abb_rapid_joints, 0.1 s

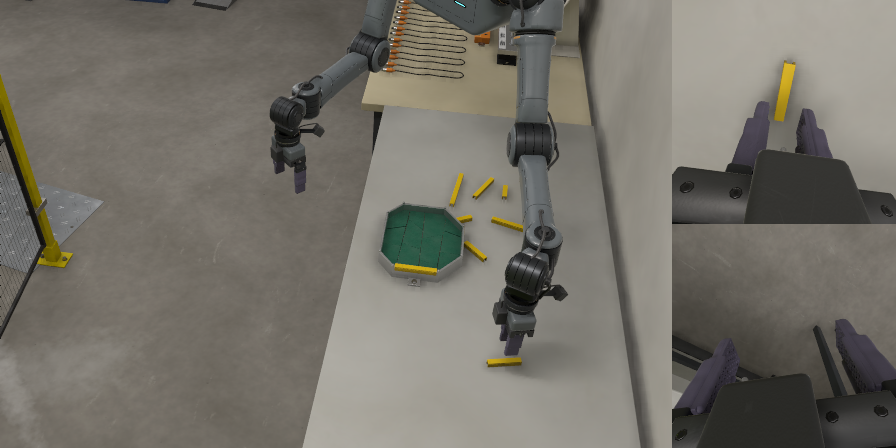R joints 13 -4 -17 79 -1 -92 18, 491 -101 59, 0 0 -100, 0 -100 0, 94. L joints 21 26 45 53 -26 -86 -54, 419 658 71, 0 0 -100, -51 -86 0, 29. Torso joints 603. Base. Camera 1311 1282 1301, -43 -61 -66, -82 57 1
T_ROB_R: MoveAbsJ [13.2,-4.2,-17.3,78.5,-0.7,-92.3,18.4], vmax, fine, tool0;
T_ROB_R: g_MoveTo 94.0;
T_ROB_L: MoveAbsJ [21.3,25.5,44.6,53.1,-26.2,-85.5,-54.4], vmax, fine, tool0;
T_ROB_L: g_MoveTo 29.0;
Set_torso [603.1];
Set_base [0.0,0.0,0.0];

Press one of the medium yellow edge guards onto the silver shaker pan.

T_ROB_L: MoveAbsJ [21.1,25.4,44.4,53.4,-26.1,-85.4,-54.3], vmax, fine, tool0;
Set_base [0.1,0.0,0.0];
